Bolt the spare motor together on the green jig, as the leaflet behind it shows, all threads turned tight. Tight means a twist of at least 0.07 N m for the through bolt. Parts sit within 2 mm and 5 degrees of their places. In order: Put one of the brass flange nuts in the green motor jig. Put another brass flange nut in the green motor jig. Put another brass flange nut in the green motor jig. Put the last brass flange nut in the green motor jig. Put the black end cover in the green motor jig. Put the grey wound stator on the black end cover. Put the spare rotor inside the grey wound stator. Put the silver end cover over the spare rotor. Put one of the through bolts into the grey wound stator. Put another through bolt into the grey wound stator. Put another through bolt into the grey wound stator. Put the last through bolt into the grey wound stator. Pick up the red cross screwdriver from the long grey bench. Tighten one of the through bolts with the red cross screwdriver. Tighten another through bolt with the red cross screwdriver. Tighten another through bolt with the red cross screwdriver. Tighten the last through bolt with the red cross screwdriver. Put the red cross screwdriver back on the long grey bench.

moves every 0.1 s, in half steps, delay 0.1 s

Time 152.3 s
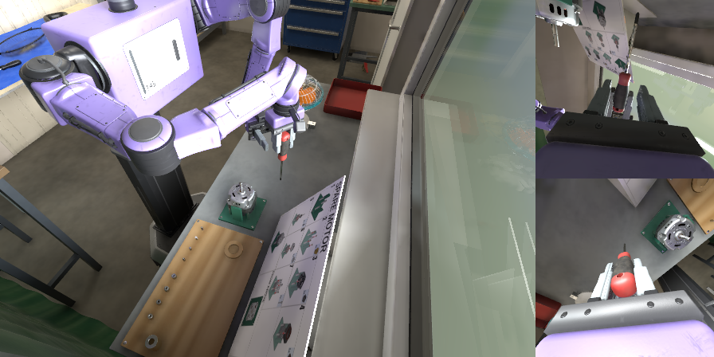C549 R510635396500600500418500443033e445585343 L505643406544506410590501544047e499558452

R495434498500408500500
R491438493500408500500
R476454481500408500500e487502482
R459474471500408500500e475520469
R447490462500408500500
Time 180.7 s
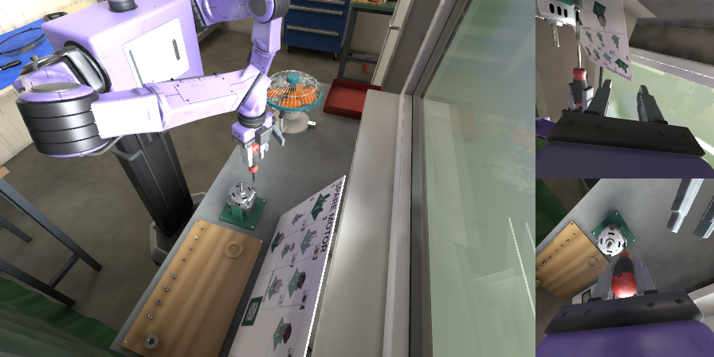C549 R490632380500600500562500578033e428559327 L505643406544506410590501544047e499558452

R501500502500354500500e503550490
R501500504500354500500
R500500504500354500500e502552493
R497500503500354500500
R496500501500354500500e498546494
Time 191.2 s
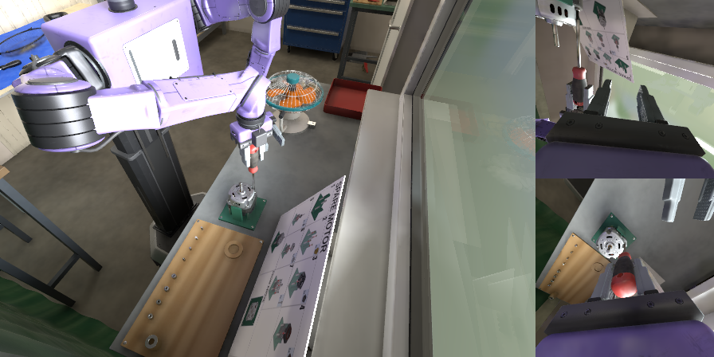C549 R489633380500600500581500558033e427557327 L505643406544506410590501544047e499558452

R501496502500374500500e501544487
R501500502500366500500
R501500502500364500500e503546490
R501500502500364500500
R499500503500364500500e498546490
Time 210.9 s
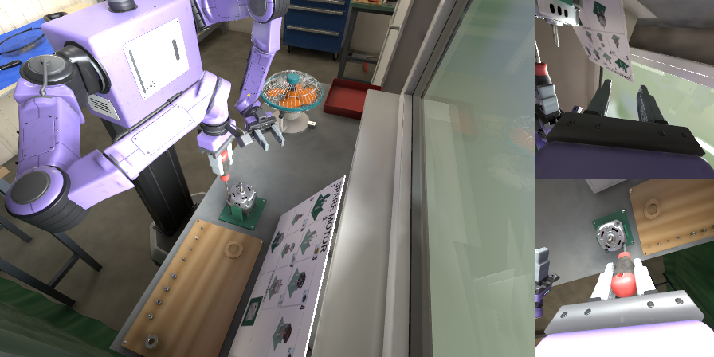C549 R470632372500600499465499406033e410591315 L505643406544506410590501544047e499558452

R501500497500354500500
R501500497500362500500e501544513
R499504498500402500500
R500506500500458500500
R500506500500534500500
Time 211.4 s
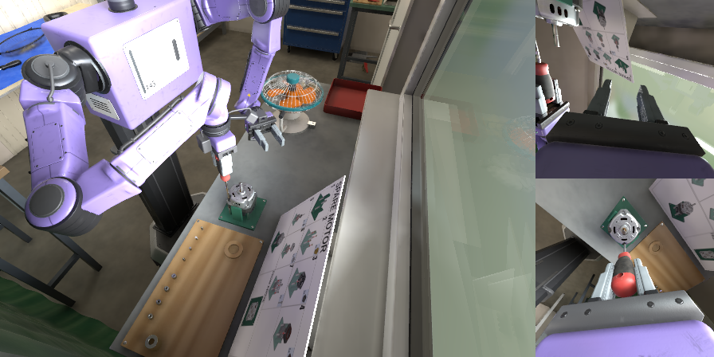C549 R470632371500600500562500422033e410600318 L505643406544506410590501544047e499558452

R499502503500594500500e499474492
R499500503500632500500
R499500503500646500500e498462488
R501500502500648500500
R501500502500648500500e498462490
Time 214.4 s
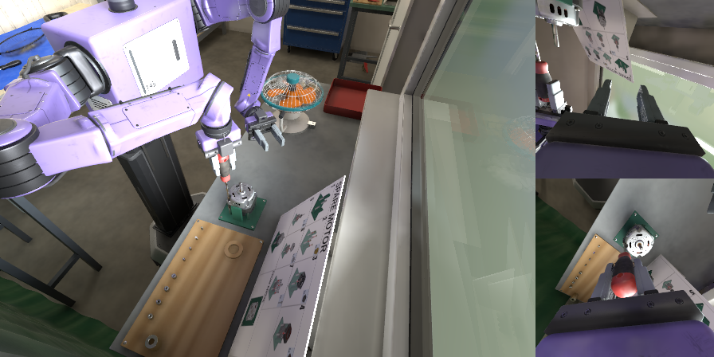C549 R470632371500600500585500553033e409566315 L505643406544506410590501544047e499558452

R501498502500366500500e503532497
R501500502500356500500
R501500502500356500500e500538496
R501500502500356500500
R499500503500354500500e504538500
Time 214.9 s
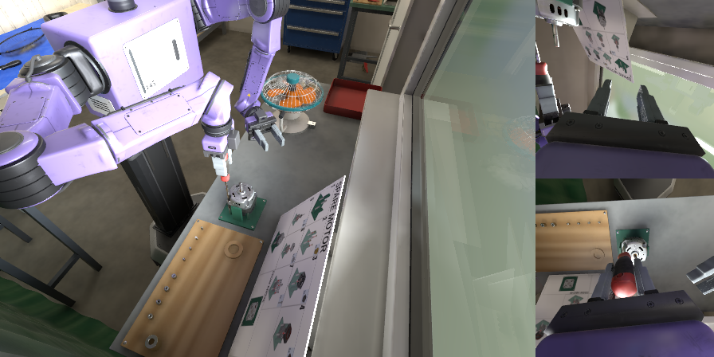C549 R471632371500600500509500600033e410572314 L505643406544506410590501544047e499558452

R499500503500354500500
R497500503500354500500e501538502
R499498503500354500500
R497500503500354500500e497536499
R498500501500354500500
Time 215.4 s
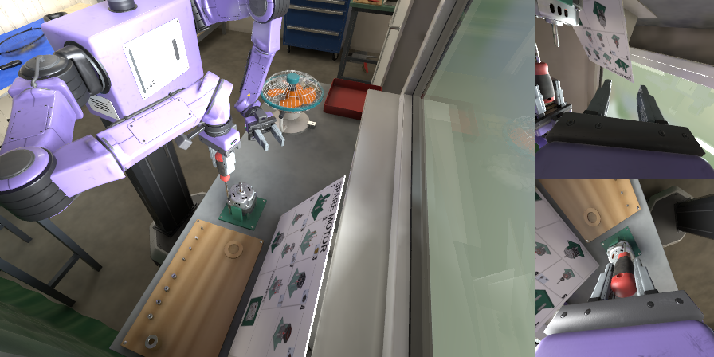C549 R470632372500600500415500553033e410579314 L505643406544506410590501544047e499558452

R496500501500354500500e499540503
R497498499500352500500
R497500499500352500500e497542503
R497500499500354500500
R497500499500354500500e498540505
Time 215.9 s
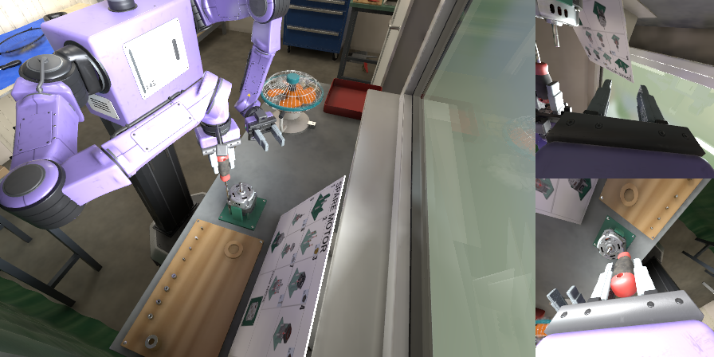C549 R470632372500600500415500448033e410587315 L505643406544506410590501544047e499558452

R499498498500354500500
R499500498500354500500e499544509
R499500498500354500500
R499500498500354500500e501546513
R501500497500362500500
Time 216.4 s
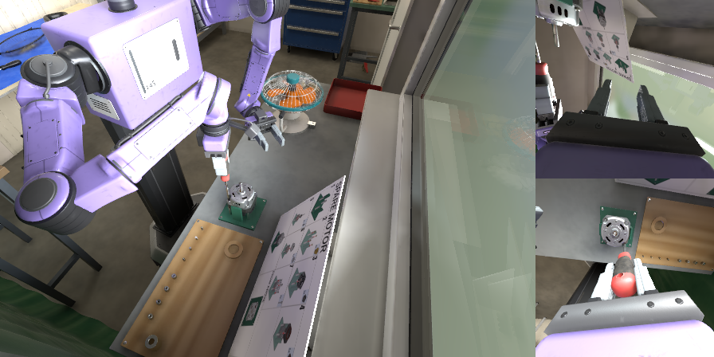C549 R470632371500600500508500400033e409596316 L505643406544506410590501544047e499558452

R502504499500402500500e498522505
R502506499500458500500
R500506500500534500500
R498504501500596500500
R499502503500632500500e497458486
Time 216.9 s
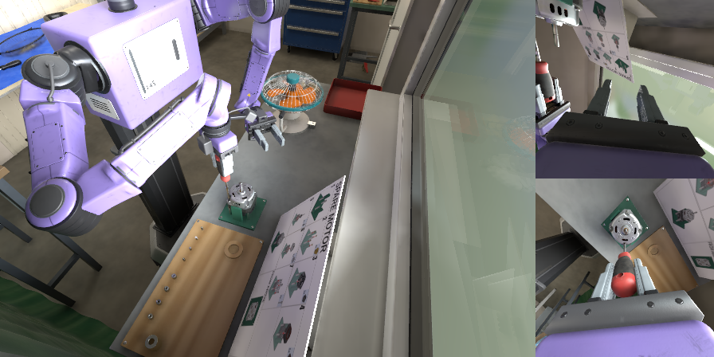C549 R470632371500600500561500421033e409599317 L505643406544506410590501544047e499558452

R499500503500646500500
R501500502500648500500e502464493
R501500502500648500500
R501500502500648500500e500466494
R501502502500648500500
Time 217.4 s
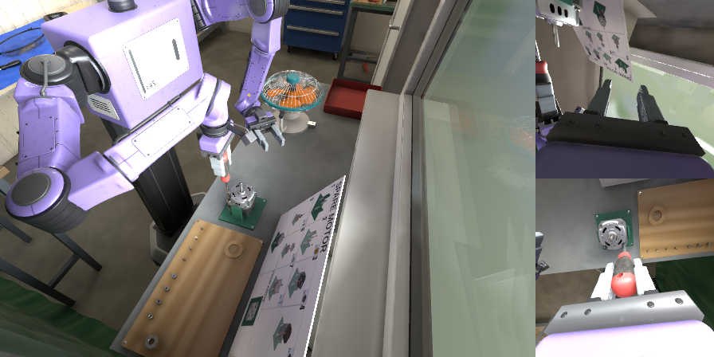C549 R470633372500600500472500404033e409590315 L505643406544506410590501544047e499558452

R503500501500648500500e503466497
R503500501501648502500
R503500501501648502500e504468499
R503502501501648502500
R502502499500648500500e502468499
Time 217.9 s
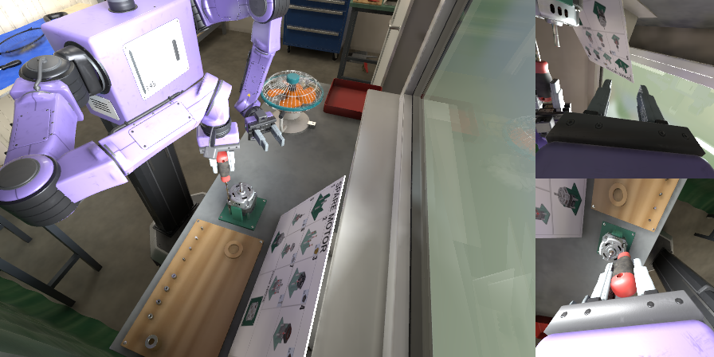C549 R470633372500600500400500494033e409582314 L505643406544506410590501544047e499558452

R502500499500648500500
R502502499500648500500e500470500
R501502497501648502500
R501502497501650502500e501472502
R501500497500650500500
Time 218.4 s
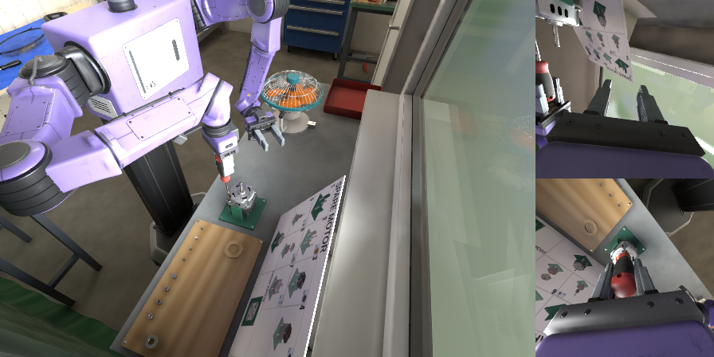C549 R471633372500600500451500587033e410575314 L505643406544506410590501544047e499558452

R499500498500648500500e499470503
R499500498500648500500
R499500498500648500500e496472501
R499500498500640500500
R497500499500598500500
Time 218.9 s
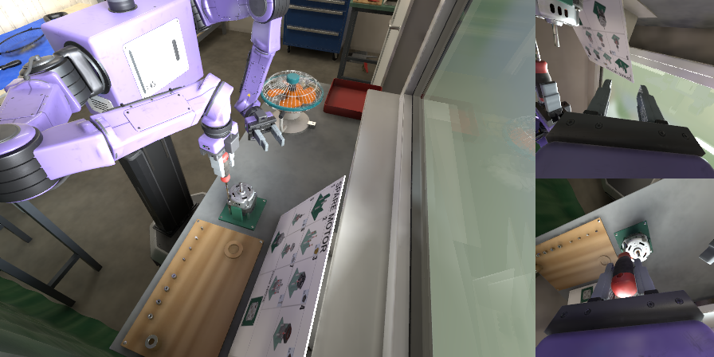C549 R471633371500600500558500582033e410567315 L505643406544506410590501544047e499558452

R499500498500552500500
hold
R500500500
hold
R500500500500498500500
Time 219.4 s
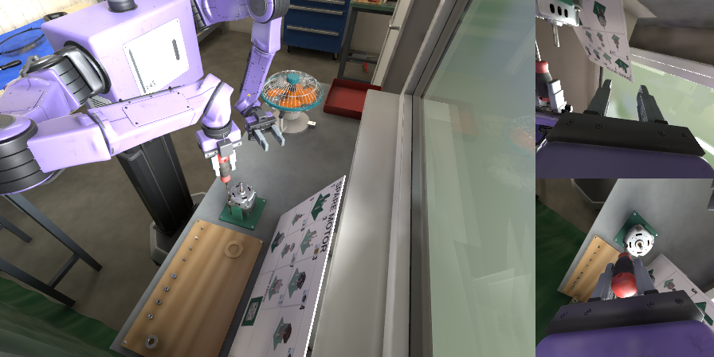C549 R470633371500600500587500549033e409564315 L505643406544506410590501544047e499558452

R500496500500492500500
R500494500500478500500
R501494502500438500500e501516497
R501496502500396500500
R501498502500366500500e502538495
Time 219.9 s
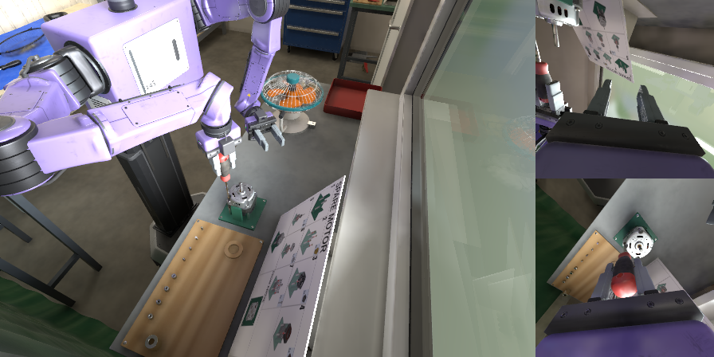C549 R471632371500600500574500567033e409565315 L505643406544506410590501544047e499558452

R501498502500358500500
R501500502500356500500e503540497
R501500502500354500500
R499500503500354500500e499536496
R499500503500354500500
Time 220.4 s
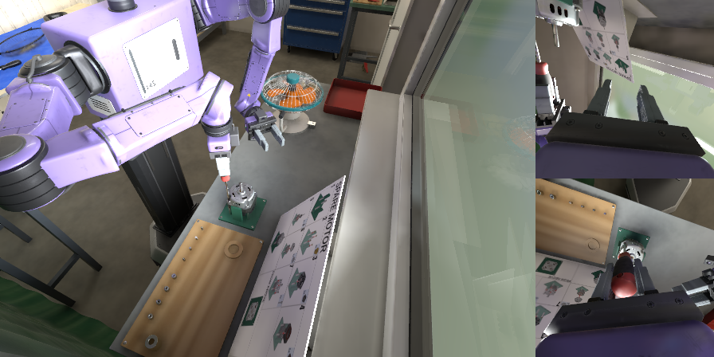C549 R471632371500600500487500599033e410572314 L505643406544506410590501544047e499558452

R497500503500354500500e501534497
R499500503500354500500
R497500503500354500500e500536500
R497500503500354500500
R496500501500352500500e501540504
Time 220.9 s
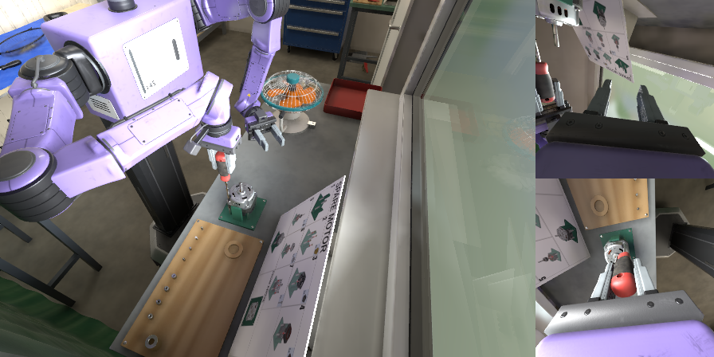C549 R470632372500600500403500523033e410579314 L505643406544506410590501544047e499558452

R497498499500352500500
R497500499500354500500e496538501
R497500499500354500500e497540503
R497500499500354500500
R499500498500354500500e498540505
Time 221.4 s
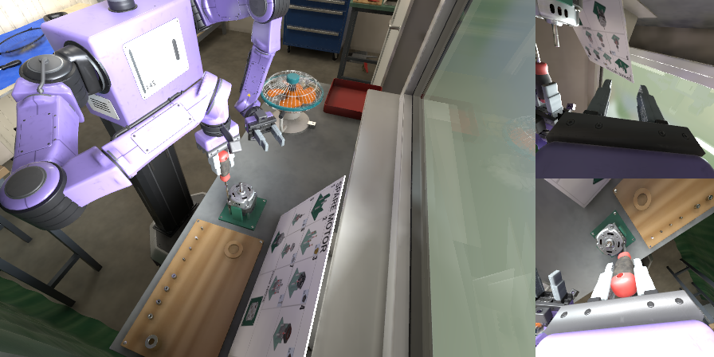C549 R470632372500600500436500423033e410587315 L505643406544506410590501544047e499558452

R499500498500354500500
R499500498500354500500e499544509
R501498497500354500500
R501500497500362500500e501544513
R501504497500402500500
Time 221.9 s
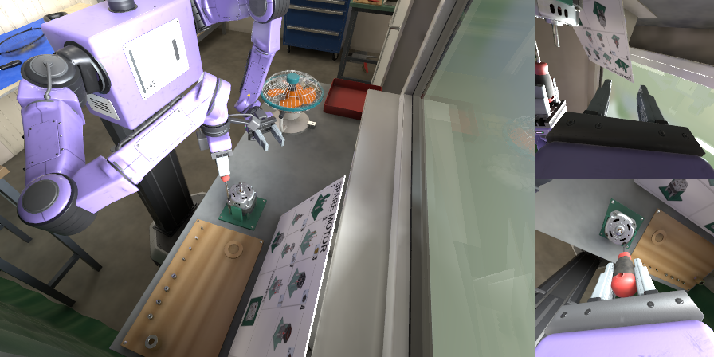C549 R470632371500600499540499408033e409596316 L505643406544506410590501544047e499558452

R500508500500458500500
R499506503500534500500
R499502503500596500500e499474492
R499500503500632500500
R499500503500644500500e498462488
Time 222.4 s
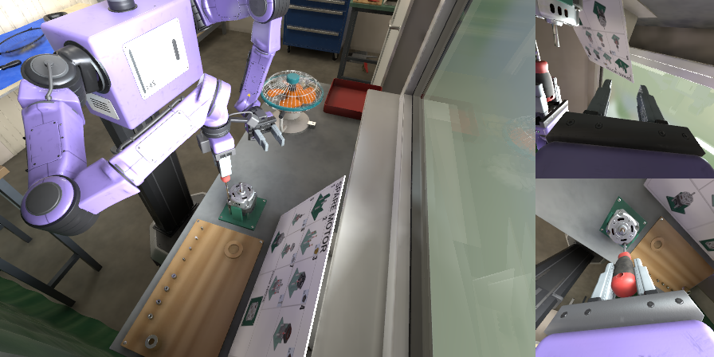C549 R470633371500600500537500407033e409598317 L505643406544506410590501544047e499558452

R501500502500646500500
R501500502500648500500e502464493
R501500502500648500500
R503500501500650500500e500466494
R503500501500648500500
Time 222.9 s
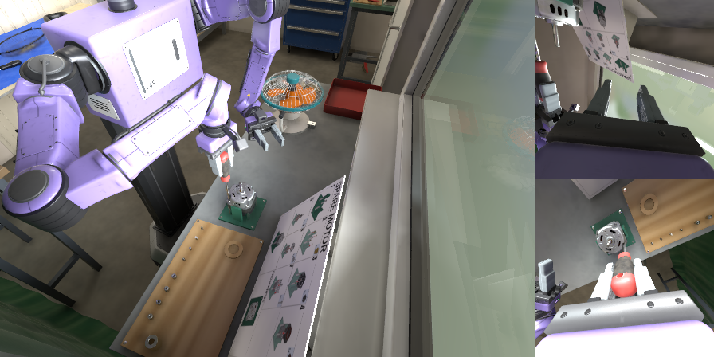C549 R470633372500600500434500425033e409589315 L505643406544506410590501544047e499558452

R503500501501648502500e503464497
R503500501500648500500e504464499
R502500499500648500500e502470499
R502500499500648500500
R502500499501650502500e504470499
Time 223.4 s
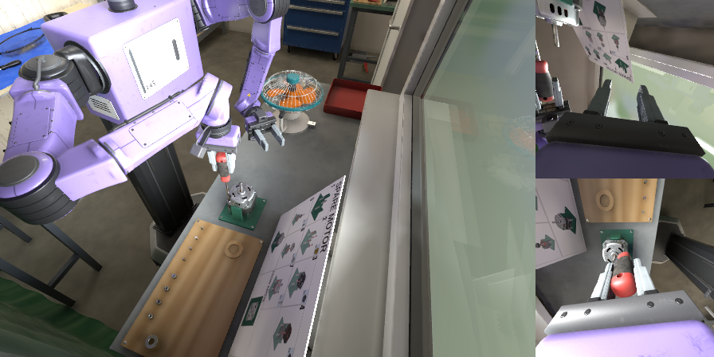C549 R470633372500600500404500527033e410582314 L505643406544506410590501544047e499558452

R502500499501650502500
R501500497501648502500e503468503
R501500497500648500500
R499500498500648500500e496468500
R499500498500648500500
